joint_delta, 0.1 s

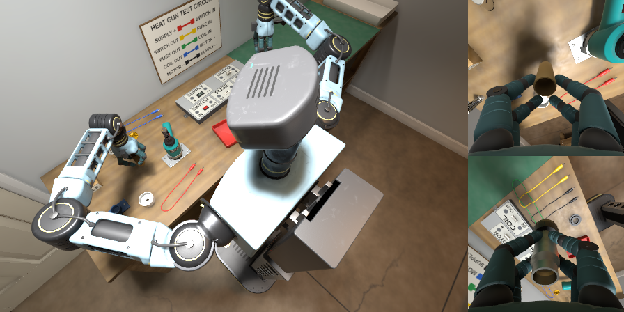R joints 102 70 -82 77 90 -110 -140, 477 -475 302, 0 0 -100, -84 54 0, 7, tips 19 -12 129, 19 11 129, -19 11 129, -19 -12 130. L joints 96 42 -102 89 -85 82 -72, 523 198 150, 0 0 -100, -47 -88 0, 25, tips 19 19 131, 19 -22 131, -19 -13 129, -19 13 129. Torso joints 723. Base. Camera -34 214 887, 35 -35 -87, -72 -70 -1

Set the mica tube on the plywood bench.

R501500500500500499500493t499509496i502483491m502484492r502518490 L456491460485471429497485t500494498i500510497m500500500r500500500 B500500500
